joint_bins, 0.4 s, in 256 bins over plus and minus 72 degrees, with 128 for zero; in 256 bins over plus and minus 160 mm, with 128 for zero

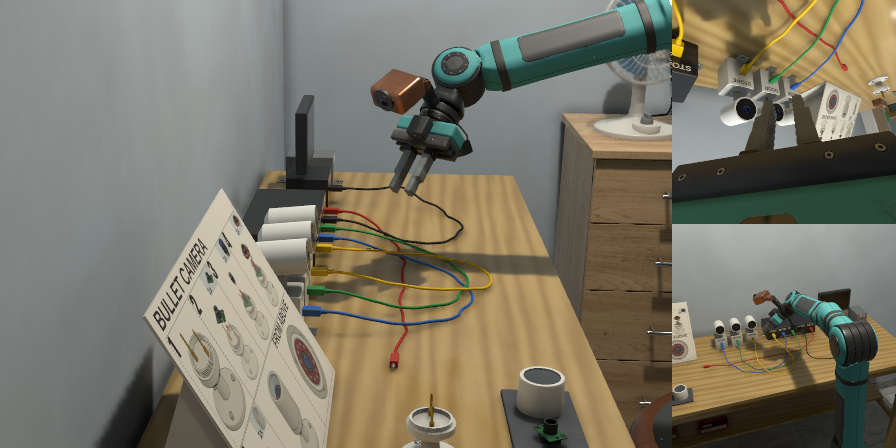R joints -19 1 105 44 54 -77, 666 349 176, 18 67 -72, -97 25 -1, 21. Base. Camera 117 1820 617, 40 -86 -31, -91 -42 1

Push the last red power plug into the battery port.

115 133 125 128 131 122 48 128 128 128
